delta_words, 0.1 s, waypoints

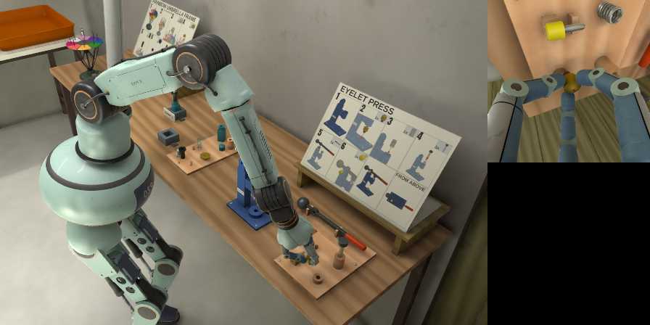R 186 894 795, 43 90 2, 90 -43 7, 18, tips 0 -14 146, 17 9 146, -16 8 147. Camera 1689, 1 59 81, 100 -1 0

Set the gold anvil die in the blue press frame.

R left 28 up 9 away 33 tipnear 1 ccw 12 tipleft 2 close 15t500503499i493498497m507497497
